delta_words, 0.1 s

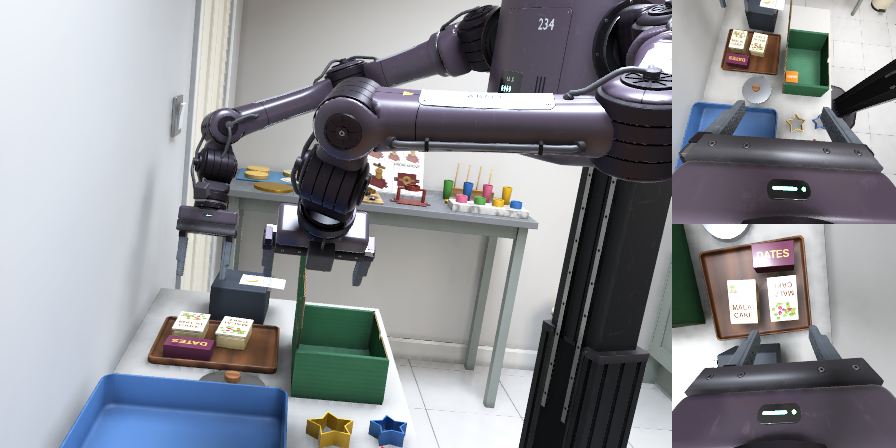R -205 436 1293, 0 93 -36, -100 0 0, 70. L 4 289 914, -5 74 67, 100 1 7, 110. Base. Camera 547, 3 23 97, 99 -12 0

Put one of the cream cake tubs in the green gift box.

R left 2 down 1 away 2 tipaway 2 ccw 1 L right 1
